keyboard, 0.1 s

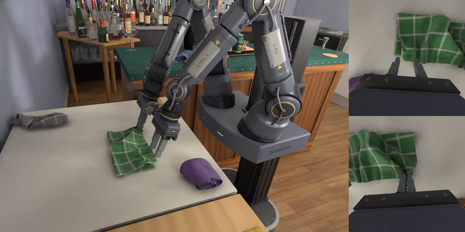R -118 486 777, -31 94 -14, -41 0 91, 2. L -42 476 610, -31 94 -14, -41 0 91, 38. Base. Camera 1301, 2 49 87, 100 -4 0

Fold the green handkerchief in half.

R> a2 w4 x2 L> a2 f2 w3
